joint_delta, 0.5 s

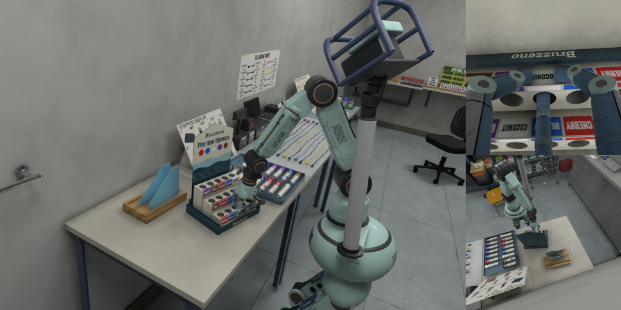R joints -28 18 128 -30 22 13, 358 162 61, 17 -5 -98, 74 66 10, 28, tips 0 -23 147, 21 10 147, -17 10 148. Torso joints 278. Base. Camera -112 1261 853, 40 -82 -41, -87 -48 11

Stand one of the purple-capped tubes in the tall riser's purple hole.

R497424508513564595499t500501499i498499500m498501499 B500500500
